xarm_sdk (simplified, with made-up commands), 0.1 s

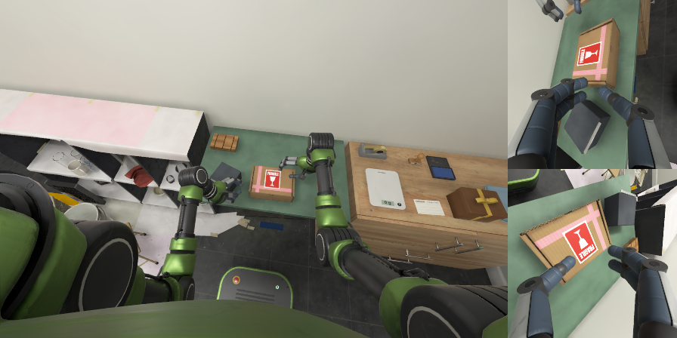R 579 -64 193, 7 62 -78, 25 74 62, 47, tips 0 -34 146, 12 31 147, -12 31 147. L 466 134 190, 56 -55 -62, -77 -7 -63, 15, tips 0 17 146, 12 -15 146, -12 -15 147. Base. Camera 100 11 984, 51 8 -86, 15 -99 0
right.set_servo_cartesian([579.2, -64.2, 193.2, 141.4, -5.6, 166.2])
right.set_gripper_position(318)
right.move_thumb(0.0, -33.5, 145.5)
right.move_index(11.5, 30.6, 146.6)
right.move_middle(-11.5, 31.0, 146.8)
left.set_servo_cartesian([466.1, 133.8, 189.7, -134.6, -27.8, -110.1])
left.set_gripper_position(103)
left.move_thumb(0.0, 17.1, 145.6)
left.move_index(11.5, -15.0, 146.3)
left.move_middle(-11.5, -15.5, 146.8)
base.move(0.0, 0.0, 0.0)

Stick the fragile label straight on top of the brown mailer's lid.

right.set_servo_cartesian([595.6, -105.1, 222.5, 141.5, -5.7, 166.2])
right.set_gripper_position(311)
right.move_thumb(0.0, -32.6, 145.3)
right.move_index(11.5, 30.9, 146.7)
right.move_middle(-11.5, 31.3, 146.8)
left.set_servo_cartesian([466.3, 133.8, 189.4, -134.6, -27.7, -110.1])
left.set_gripper_position(102)
left.move_thumb(0.0, 16.8, 145.5)
left.move_index(11.5, -15.9, 146.2)
left.move_middle(-11.5, -15.6, 146.8)
